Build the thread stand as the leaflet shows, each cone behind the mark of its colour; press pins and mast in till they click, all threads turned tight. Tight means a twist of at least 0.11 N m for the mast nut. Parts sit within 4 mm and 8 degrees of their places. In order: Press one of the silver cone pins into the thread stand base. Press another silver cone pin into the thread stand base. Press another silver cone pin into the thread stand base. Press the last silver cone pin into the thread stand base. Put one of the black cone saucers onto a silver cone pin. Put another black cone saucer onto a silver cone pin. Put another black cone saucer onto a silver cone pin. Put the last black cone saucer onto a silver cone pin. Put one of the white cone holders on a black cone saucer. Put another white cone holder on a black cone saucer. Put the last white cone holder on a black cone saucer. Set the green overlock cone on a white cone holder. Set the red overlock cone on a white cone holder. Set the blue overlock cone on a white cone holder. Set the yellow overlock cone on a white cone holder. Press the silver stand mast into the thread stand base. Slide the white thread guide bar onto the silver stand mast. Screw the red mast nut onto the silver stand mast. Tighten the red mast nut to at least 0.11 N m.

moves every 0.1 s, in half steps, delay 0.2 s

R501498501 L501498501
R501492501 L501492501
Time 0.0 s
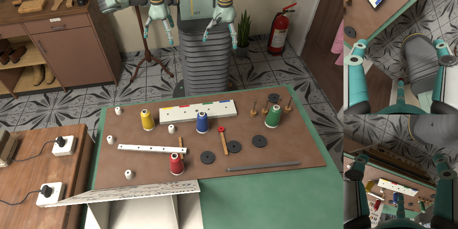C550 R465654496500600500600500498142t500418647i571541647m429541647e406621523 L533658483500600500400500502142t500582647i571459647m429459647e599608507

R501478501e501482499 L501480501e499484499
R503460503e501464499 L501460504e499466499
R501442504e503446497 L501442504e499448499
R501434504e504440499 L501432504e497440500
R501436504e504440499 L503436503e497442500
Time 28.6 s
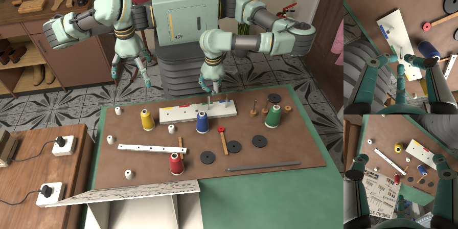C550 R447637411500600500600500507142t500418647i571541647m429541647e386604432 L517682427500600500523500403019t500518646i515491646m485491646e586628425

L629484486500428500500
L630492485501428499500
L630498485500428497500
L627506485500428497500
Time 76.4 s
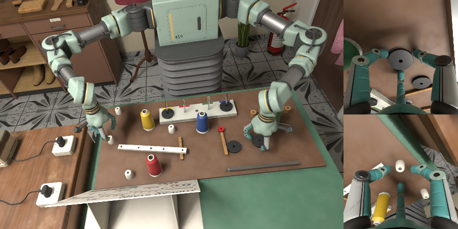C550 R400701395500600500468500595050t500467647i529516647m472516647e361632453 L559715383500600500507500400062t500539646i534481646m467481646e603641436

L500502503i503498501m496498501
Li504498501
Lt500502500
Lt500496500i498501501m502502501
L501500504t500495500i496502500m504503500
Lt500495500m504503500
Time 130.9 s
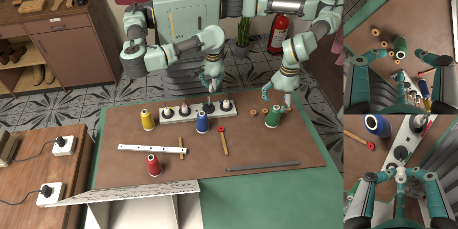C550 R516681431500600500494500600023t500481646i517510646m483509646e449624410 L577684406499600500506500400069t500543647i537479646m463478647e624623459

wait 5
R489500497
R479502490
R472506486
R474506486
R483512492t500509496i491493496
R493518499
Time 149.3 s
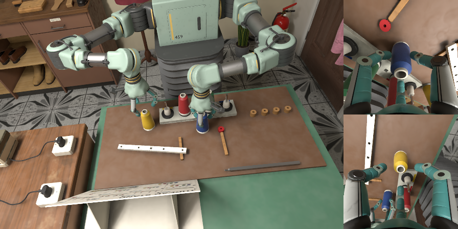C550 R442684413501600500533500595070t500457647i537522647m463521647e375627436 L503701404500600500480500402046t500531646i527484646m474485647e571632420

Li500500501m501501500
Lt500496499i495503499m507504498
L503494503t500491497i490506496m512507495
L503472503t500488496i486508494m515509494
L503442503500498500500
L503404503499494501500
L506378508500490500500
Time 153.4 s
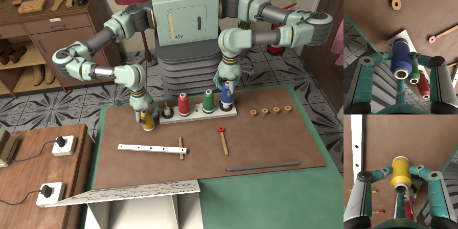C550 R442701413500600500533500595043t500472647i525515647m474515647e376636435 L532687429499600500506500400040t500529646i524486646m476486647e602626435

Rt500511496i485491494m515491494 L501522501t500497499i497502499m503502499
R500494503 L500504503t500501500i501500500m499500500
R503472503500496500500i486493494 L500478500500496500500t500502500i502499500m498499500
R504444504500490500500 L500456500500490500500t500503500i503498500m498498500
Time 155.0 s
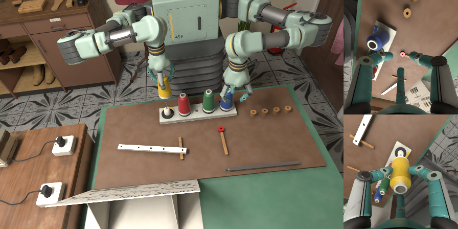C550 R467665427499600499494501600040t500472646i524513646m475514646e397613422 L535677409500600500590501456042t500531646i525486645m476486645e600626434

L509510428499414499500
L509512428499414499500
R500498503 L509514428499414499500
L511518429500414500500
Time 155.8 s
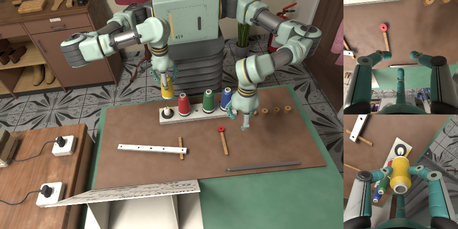C550 R468667428500600500494500600040t500472646i524513646m475514646e399615420 L538682383500600501584499554047t500532647i527484646m473484646e592632428

L511526432497414500500
L511526432497414500500
L509530433497414500500
L508532435500418500500
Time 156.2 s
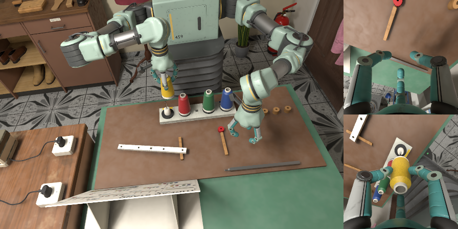C550 R468667428500600500494500600040t500472646i524513646m475514646e399615420 L540687371500600501546499589047t500532647i527484646m473484646e585636425

L508538435499432499500
L511542438499450499500
L510542450497472500500
L507536467
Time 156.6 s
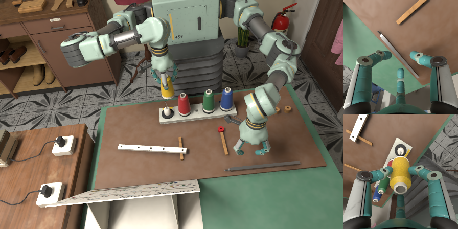C550 R468667428500600500494500600040t500472646i524513646m475514646e399615420 L541693359500600501502499600047t500532647i527484646m473484646e575640421

L503522486
L501506499
hold
Ri487493495
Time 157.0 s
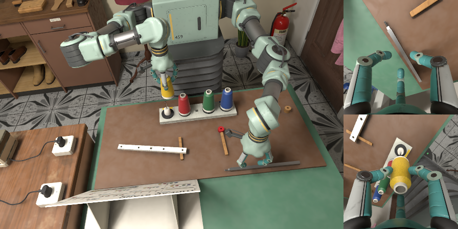C550 R468667428500600500494500600040t500472646i524513646m475514646e399615420 L542699353500600501493499600047t500532647i527484646m473484646e567643419

hold
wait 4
L500496506
hold
hold
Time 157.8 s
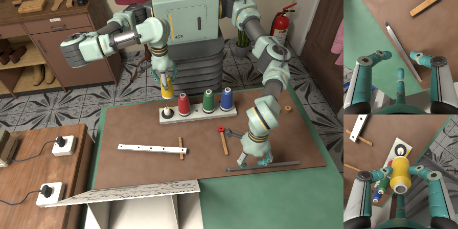C550 R468667428500600500494500600040t500472646i524513646m475514646e399615420 L542699353500600500494500600047t500532647i527484646m473484646e567643419

hold
L499498504
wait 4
R490502496
R482504490
R476508487
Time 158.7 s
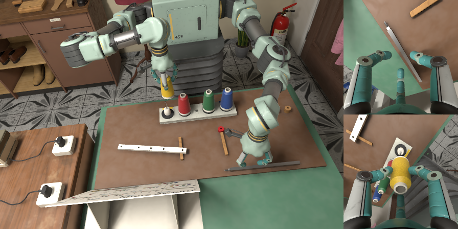C550 R468667428500600500494500600040t500472646i524513646m475514646e399615420 L542699353500600500494500600047t500532647i527484646m473484646e567643419

R479508487
R486512494
R494518497 L501496504
R499524501
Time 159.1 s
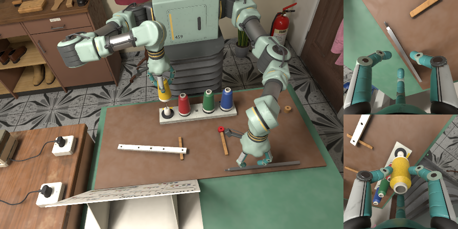C550 R465669425500600500494500600040t500472646i524513646m475514646e396616422 L542699353500600500494500600047t500532647i527484646m473484646e567643419

R501528501
R500534503
R500542503
R500556503
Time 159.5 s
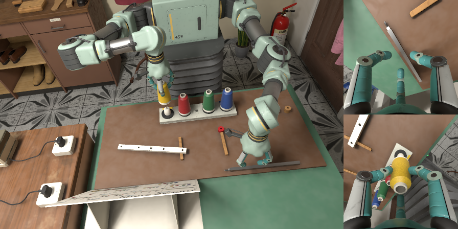C550 R464673425500600500494500600040t500472646i524513646m475514646e395619422 L542699353500600500494500600047t500532647i527484646m473484646e567643419

R500568503
R501574501
R501572501
R501558501
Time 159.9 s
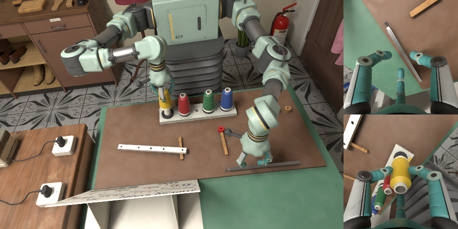C550 R464683425500600500494500600040t500472646i524513646m475514646e394625421 L542699353500600500494500600047t500532647i527484646m473484646e567643419

R500542503t500508498i490495497m511494496
R500522503t500503499i497498499m504498499
R500504503t500499500i501500500m499500500
R501480501t500498500i502501500m498501500
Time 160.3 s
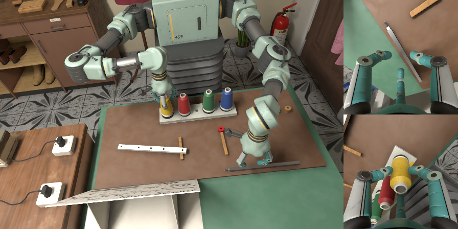C550 R464694425500600500494500600041t500472646i524514646m475514646e394632421 L542699353500600500494500600047t500532647i527484646m473484646e567643419

R503462503500496500500t500497500i502502500m497501500
R503458503500484500500t500496500i503502500m497502500
R503466503500468500500t500492500i507505500m494504500
R503474503500448500500i507504500m494503500
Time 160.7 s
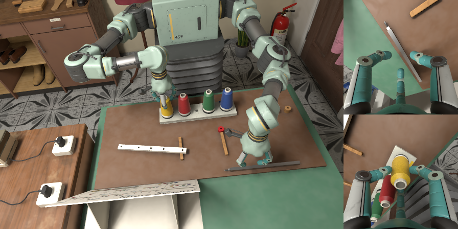C550 R464691425500600500493500600046t500469646i526515647m472516647e394631421 L542699353500600500494500600047t500532647i527484646m473484646e567643419

R504476501500432500500
R506476503500424500500m498501500
R509476503500420500500
R509476503500420500500
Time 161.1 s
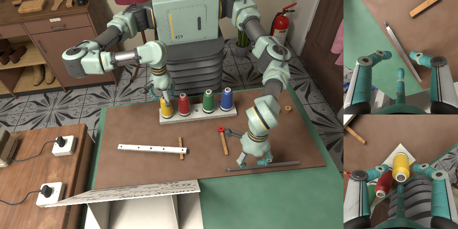C550 R465686425500600500463500593061t500462646i533519647m467519647e395626421 L542699353500600500494500600047t500532647i527484646m473484646e567643419

R511476503500420500500
R510476504500420500500
R513476504500420500500t500504500i496498500m504498500
R513476504500418500500t500505500i495497500
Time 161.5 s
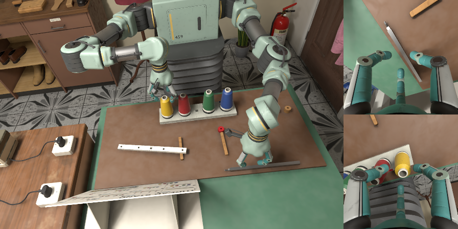C550 R466683425500600500425500566061t500461646i534519647m466519647e396620421 L542699353500600500494500600047t500532647i527484646m473484646e567643419

R514476503500418500500t500505500m504498500
R514478503500420500500t500503499i495497499m505497499
R514478503500424500500t500501500i499499500m502499500
R516478504501436499500
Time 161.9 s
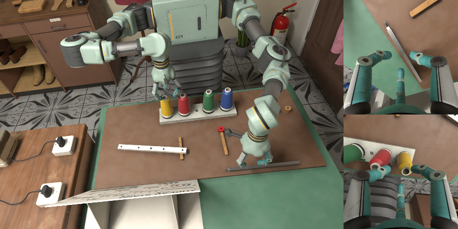C550 R468679425500600500403500523052t500467646i529517647m470517647e399615421 L542699353500600500494500600047t500532647i527484646m473484646e567643419

R516478504501452499500
R511484503
R506492503500490500500
hold
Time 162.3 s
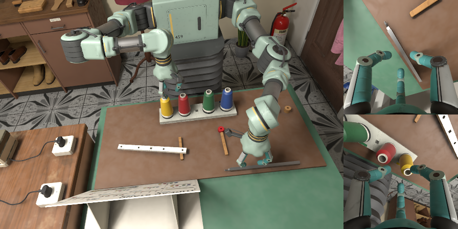C550 R471676425500600500401500487049t500467646i528516647m472516647e401611421 L542699353500600500494500600047t500532647i527484646m473484646e567643419

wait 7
R499498501
hold
hold
hold
L504518501t500496500i497502500m503502500
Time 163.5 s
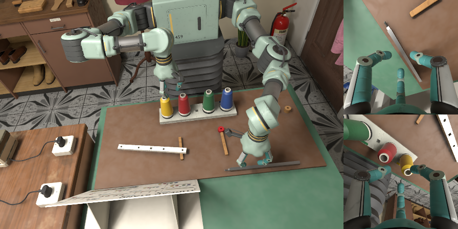C550 R471675425500600500401500485049t500467646i528516647m472516647e401610421 L542699353500600500494500600047t500532647i527484646m473484646e567643419

L506540500499502499500t500495500i496502500m504502500
L506564500t500495500i496502500m504502500
L503572500t500499500i500501500m501500500
L501566501t500496499i495503499m505503499
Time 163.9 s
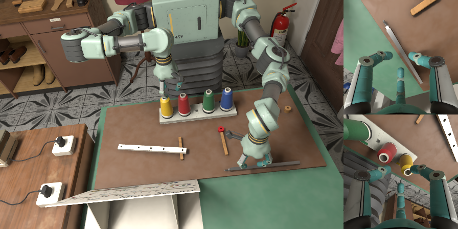C550 R471675425500600500401500485049t500467646i528516647m472516647e401610421 L543703353500600500494500600040t500528647i524486646m475486646e567644420

L500550503t500497500i498502500m502501500
L501528504t500495500i496502500m504502500
L500514506t500496501i497502501m503502501
Lt500495500i496502500m504502500
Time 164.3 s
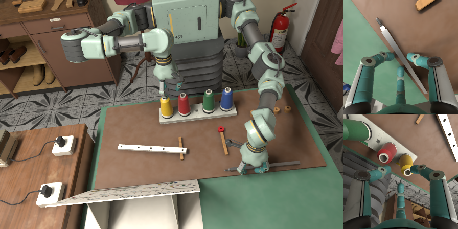C550 R471675425500600500401500485049t500467646i528516647m472516647e401610421 L543714352500600500495500600033t500524646i521488646m479488646e564650420

Lt500495500i496502500m504502500
Lt500494500i495503500m505503500
Lt500495500
Lt500500499i496502500m504503500
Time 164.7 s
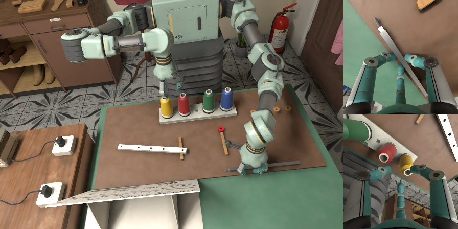C550 R471675425500600500401500485049t500467646i528516647m472516647e401610421 L543715352500600500495500600023t500518647i517490647m483490647e564652420

Lt500501499i495503500m502502500
Li495503499m500500499
Li495503500
Li494504499
hold
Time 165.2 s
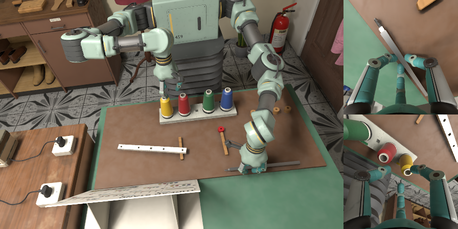C550 R471675425500600500401500485049t500467646i528516647m472516647e401610421 L543715352500600500495500600017t500519647i513492647m486492647e564652420

Li494504499
Li494504499
Li493504499m499500501
Lt500492497i489507493m508505496
L503500506t500482491i478514483m520512488
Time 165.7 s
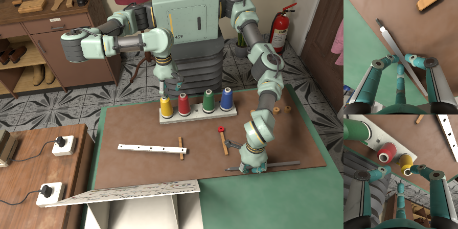C550 R471675425500600500401500485049t500467646i528516647m472516647e401610421 L542715352500600500495500600016t500519647i509494648m485491646e564651420

L501494504t500473484i471519472m529517477
L501474504t500472483i474520473
L500448503i472520472m525515479
L501412504
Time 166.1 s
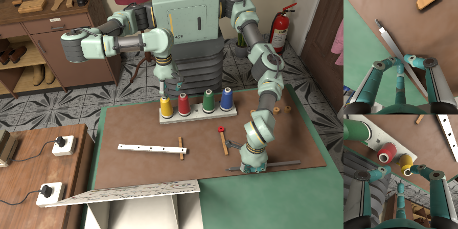C550 R471675425500600500401500485049t500467646i528516647m472516647e401610421 L543715352500600500495500600005t500517646i503495645m492495643e564652420

L501386504t500474484
L501370507499500513500
L497368509500500528500
L496374516498498551500
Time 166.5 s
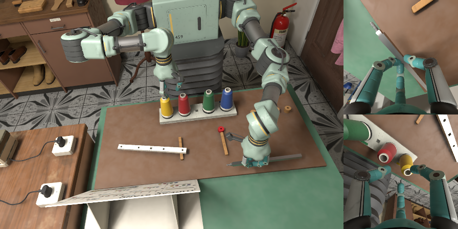C550 R471675425500600500401500485049t500467646i528516647m472516647e401610421 L543701352500600499495501600005t500516645i502494645m492494643e567645420

L489382526496500566500
L482392538495500576500
L473400550493500578500e577546533
L465414555496500572500e550576532
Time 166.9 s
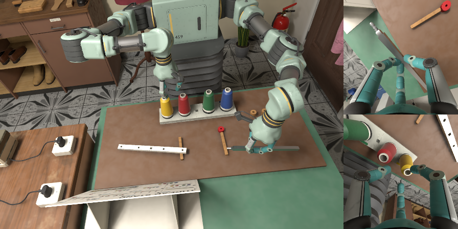C550 R471675425500600500401500485049t500467646i528516647m472516647e401610421 L541680354471596498494500600005t500516645i502494645m492494643e576637422

L462428558496500566500e520602525
L459440558498500562500e485622521
L457448561496500561500e458630517
L452452563496500564500e432632517
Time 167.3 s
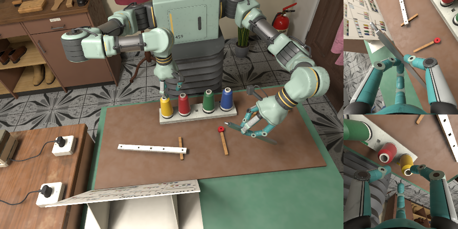C550 R471675425500600500401500485049t500467646i528516647m472516647e401610421 L534665363435576496494500600005t500516645i502494645m492494643e588648427

L447456571495500568500e404638523
L441460580495500574500e373640529
L436466588495500579500e343636539
L431472592495500579500e324620548
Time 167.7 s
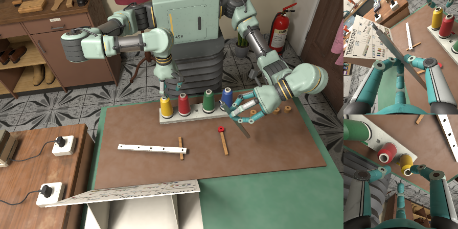C550 R471675425500600500401500485049t500467646i528516647m472516647e401610421 L525657374411546494494500600005t500516645i502494645m492494643e579671431

L427482597498500562500e328592552
L423488601497500540500e346566553
L423502598499502518500e379548555
R500498503 L423522590e406544559
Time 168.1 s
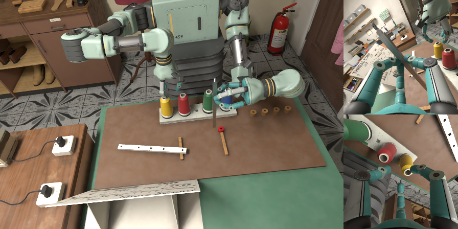C550 R471675425500600500401500485049t500467646i528516647m472516647e401610421 L514652389400506493493500600005t500516645i502494645m492494643e551693439

L441534563e440538553
L464536540e472532543
L487522521e493520524
hold
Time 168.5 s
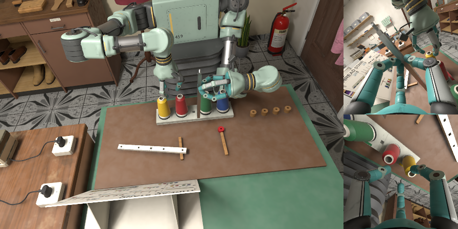C550 R470676425500600500401500485049t500467646i528516647m472516647e401610421 L502656403400500493493500600005t500516645i502494645m492494643e533701450

L506502503
hold
hold
L509502503
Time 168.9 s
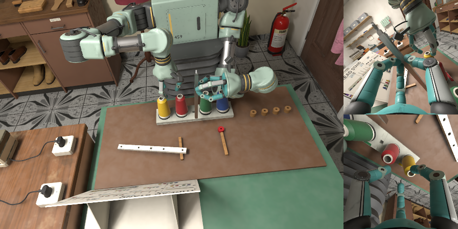C550 R470676425500600500401500485049t500467646i528516647m472516647e401610421 L500657404400501494494500600005t500516645i502494645m492494643e531704452

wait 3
R504498501e496494501 L509496503e501496501
Re497492500 L509488503e501488501
Re497488497 L509478503e501478501
R503498503e497490494 L503466503e500466500
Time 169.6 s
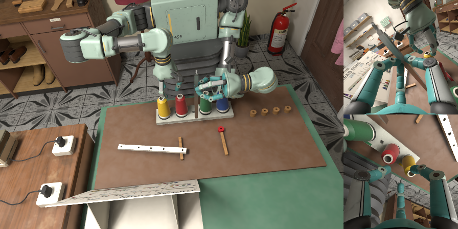C550 R470676425500600500401500485049t500467646i528516647m472516647e402610420 L501657405400500494494500600005t500516645i502494645m492494643e532704452

Re499490493 L496460501e500460500
Re501488490 L496454501e500454500
Re503486491 L499450501e500452500
Re503486491 L503448503e501448499
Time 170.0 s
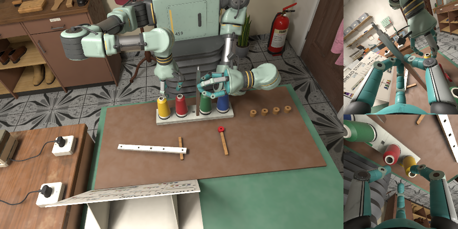C550 R471675425500600500401500485049t500467646i528516647m472516647e402608420 L502653405400500494494500600005t500516645i502494645m492494643e532699452

Re503486491 L503448503e503448500
Re503486491 L503448503e503450500
Re503486494 L500452503e503452500
Re503488494 L500458503e500458500
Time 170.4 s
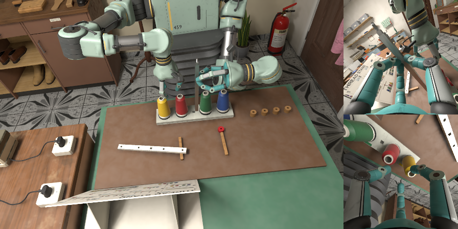C550 R471675425500600501401500485049t500467646i528516647m472516647e402605418 L502644404400501494494500600005t500516645i502494645m492494643e532690452

R500498503e501490496 L500464503e500466500
L500472503e501474499
R500496503 L503482503e501484499
hold
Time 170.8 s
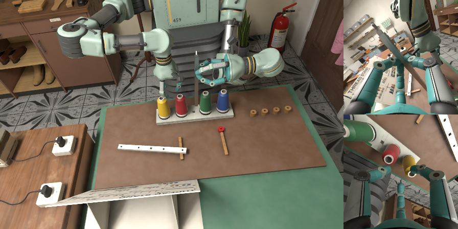C550 R471676425500600500401500485049t500467646i528516647m472516647e403602417 L501637404400501494494500600005t500516645i502494645m492494643e532683453

hold
L500496503
hold
hold
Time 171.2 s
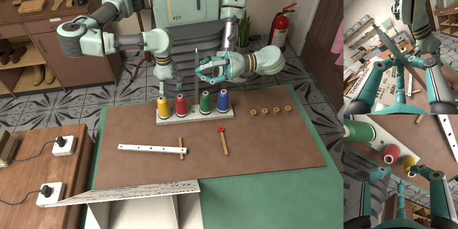C550 R471676425500600500401500485049t500467646i528516647m472516647e403602417 L502635405400501494494500600005t500516645i502494645m492494643e532681453

L521492498490500499500
L545488494479500499500e555498487
L571486488469500497500e588498482
L581484487465500499500e597496484
L586482484462500499500e593490482
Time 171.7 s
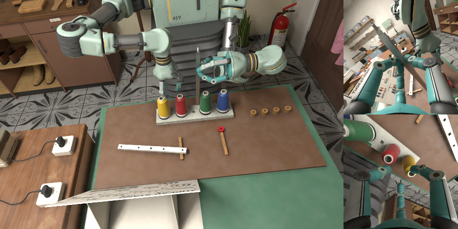C550 R470675425500600500401500485049t500467646i528516647m472516647e403602417 L504635404400501494494504600005t500516645i502494645m492494643e535681452

L586482484459500499500e586484484
L585482485459500499500e583478484
R500498503 L581484487460500497500e581478487
L568486488466500497500e569480490
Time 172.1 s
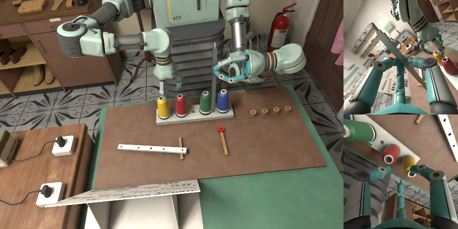C550 R471675425500600500401500485049t500467646i528516647m472516647e403602417 L518633401400500494494526596005t500516645i502494645m492495643e551680449

L554488491475500497500e552482493
L531490497
L514494500494500500500
hold
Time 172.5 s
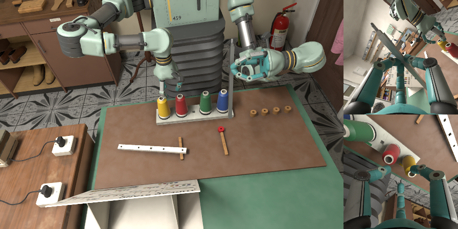C550 R471675425500600500401500485049t500467646i528516647m472516647e403602417 L530631398400500494495545589005t500516645i502494645m492495643e563677447

hold
hold
hold
hold
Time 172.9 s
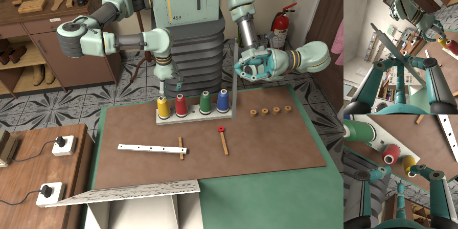C550 R471675425500600500401500485049t500467646i528516647m472516647e403602417 L532630398400500494495548588005t500516645i502494645m492495643e564676447

hold
L497498503
hold
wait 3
L499496501
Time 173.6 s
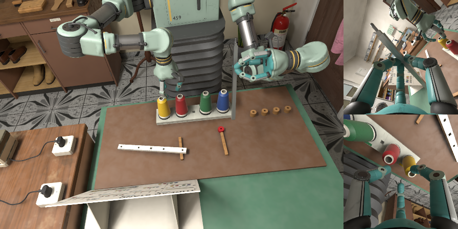C550 R471675425500600500401500485049t500467646i528516647m472516647e403602417 L532630398400500494495547588005t500516645i502494645m492495643e564676447

L497494503500502500500
L490488504500506500500
L484484507503510500500e511490491
L476478510506514500500e515486490
L470476513507518499500e521484490
L465472516508520500500e523482489
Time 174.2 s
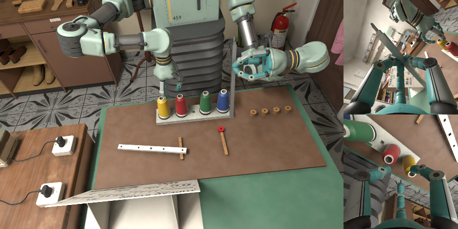C550 R471675425500600500401500485049t500467646i528516647m472516647e403602417 L530629398400500498498547588005t500516645i502494645m492495643e564675446

L462474519508524500500e528480488
L461476523510526501500e535478490
L459478524511528500500e541474490
L461482526513526498500e548472494
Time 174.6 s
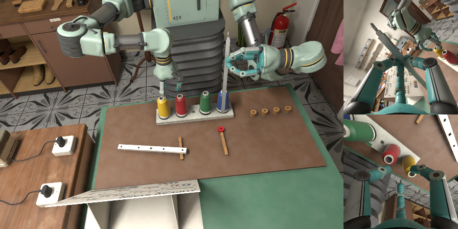C550 R471675425500600500401500485049t500467646i528516647m472516647e403602417 L524625401400501510509542590005t500516645i502494645m492495643e568673445

L463486526511526497500e554468494
L466492526511524497500e561464495
L470496524513522496500e565458497
L475500523514520497500e569452498
